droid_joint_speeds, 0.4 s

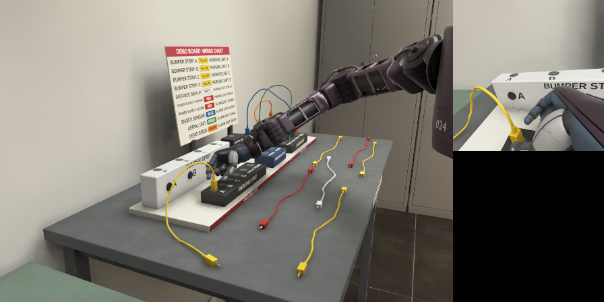R joints 35 78 -64 99 12 -7 129, 516 -320 77, 41 67 -62, 86 -51 2, 16, tips 13 19 104, 13 59 105, 6 37 58, -8 34 51, -18 33 46. Torso joints 674. Base. Camera 550 609 396, -6 -96 -26, -100 7 -1

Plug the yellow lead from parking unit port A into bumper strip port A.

[1.19, 0.23, -1.15, 0.11, 0.72, 0.12, -0.75, 0.81, 0.000, 0.000, 0.000, 0.000, 0.000, 0.000, -0.002, -0.001, 0.007, 0.000, 0.000, 0.006, 0.001, -0.001, 0.004, 0.000, 0.000, 0.000, 0.000]
